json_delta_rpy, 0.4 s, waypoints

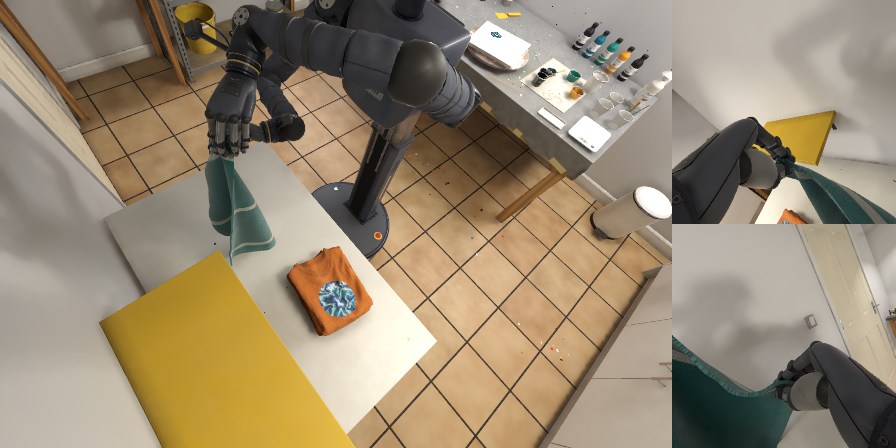R 578 -75 379, 93 25 -27, 34 -85 40, 0, tips 13 42 125, 21 52 126, 2 51 126, -13 46 122, -28 49 109. L 602 61 548, 33 20 -92, -68 -62 -38, 0, tips 12 -42 124, 22 -51 126, 6 -53 126, -13 -47 122, -28 -49 110. Base. Camera 731 473 1040, -37 -27 -89, -77 62 13

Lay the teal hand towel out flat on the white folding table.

{"right": {"position": {"x": 7.5, "y": -31.0, "z": 23.5}, "rotation": {"roll": -11.9, "pitch": 3.6, "yaw": 6.7}, "thumb": {"thumb_x": 7.6, "thumb_y": 39.5, "thumb_z": -22.3}, "index": {"index_x": -1.9, "index_y": -22.1, "index_z": -11.0}, "middle": {"middle_x": 2.2, "middle_y": -10.7, "middle_z": -5.6}, "ring": {"ring_x": 0.0, "ring_y": 0.7, "ring_z": 0.0}, "little": {"little_x": -0.1, "little_y": 0.8, "little_z": 0.0}}, "left": {"position": {"x": 5.5, "y": -0.4, "z": -5.2}, "rotation": {"roll": 1.9, "pitch": -3.0, "yaw": -11.3}, "thumb": {"thumb_x": 8.6, "thumb_y": -36.8, "thumb_z": -21.2}, "index": {"index_x": -3.7, "index_y": 23.2, "index_z": -11.8}, "middle": {"middle_x": -1.0, "middle_y": 13.0, "middle_z": -7.0}, "ring": {"ring_x": 0.0, "ring_y": -0.3, "ring_z": 0.0}, "little": {"little_x": 0.2, "little_y": -0.4, "little_z": 0.0}}, "base": {"forward": -0.1, "left": 0.0, "turn_left": 0.0}}
